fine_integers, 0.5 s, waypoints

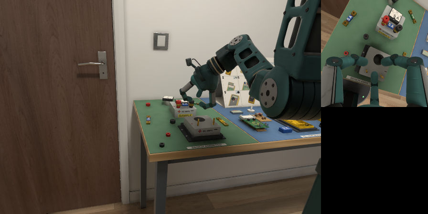R 450 17 135, 50 1 -87, -5 -100 -4, 35, tips 0 -26 137, 22 13 136, -22 13 136. Base. Camera -180 298 352, 92 -21 -34, -21 -98 3
44964,1733,13461,-30046,951,-8048,3461,0,-2557,13657,2220,1282,13623,-2218,1281,13622,0,0,0

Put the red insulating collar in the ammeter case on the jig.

43487,12087,8453,-31201,-3383,-31,3461,0,-2498,13639,2236,1271,13615,-2236,1271,13615,-1,0,0
